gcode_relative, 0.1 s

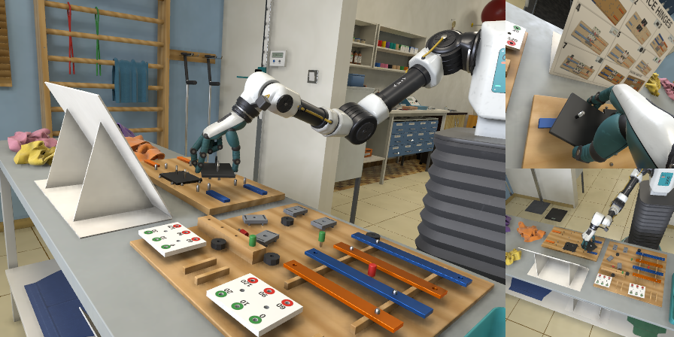R 584 -524 92, 0 0 -100, 78 -63 0, 76, tips 14 4 125, 23 95 127, 7 93 125, -10 43 56, -22 42 51. Base. Camera 1220 110 315, -75 -61 -24, -64 76 7

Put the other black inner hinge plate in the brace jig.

G91 G1 X-0.4 Y0.2 Z0.4 A0.0 B0.0 C0.0 S60.9
M100 (base) -0.4 -0.1 -0.1
